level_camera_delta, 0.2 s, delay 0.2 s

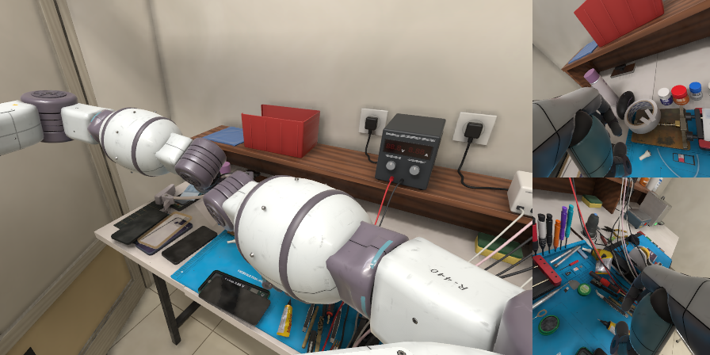R 35 499 413, -8 100 2, 95 8 -31, 9, tips 24 37 133, 26 78 135, 8 55 92. L -129 469 654, -1 100 0, 6 0 -100, 4, tips 24 -39 132, 27 -74 134, 8 -54 92. Camera 560, -1 47 88, 100 2 0

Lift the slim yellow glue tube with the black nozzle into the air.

R500506499500500500501t500500501i500502500m500500501 L502522496500499500501t500500501i500497501m500500501
